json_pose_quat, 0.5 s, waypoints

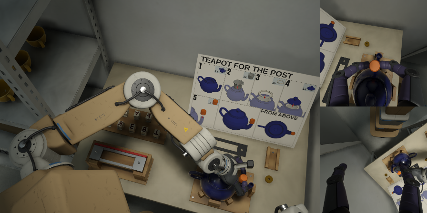R 369 -180 1125, 0 0 -100, 0 100 0, 126, tips 0 -74 146, 0 74 147. L 506 -14 936, 49 -35 -80, -58 -81 0, 18, tips 0 20 129, 0 -15 130. Base. Camera 146 -128 1954, 24 42 -87, 83 -56 -4
{"right": {"position": [0.369, -0.180, 1.125], "rotation": [0.001, 0.000, -1.000, 0.000], "gripper": 0.126, "thumb": [0.000, -0.074, 0.146], "index": [0.000, 0.074, 0.147]}, "left": {"position": [0.506, -0.014, 0.936], "rotation": [0.097, 0.903, -0.289, 0.303], "gripper": 0.018, "thumb": [0.000, 0.020, 0.129], "index": [0.000, -0.015, 0.130]}, "base": [0.000, 0.000, 0.000]}

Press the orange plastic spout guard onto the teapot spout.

{"right": {"rotation": [0.000, 0.000, -1.000, 0.000]}, "left": {"position": [0.519, -0.036, 0.931], "gripper": 0.003, "thumb": [0.000, 0.010, 0.125], "index": [0.000, -0.001, 0.123]}}
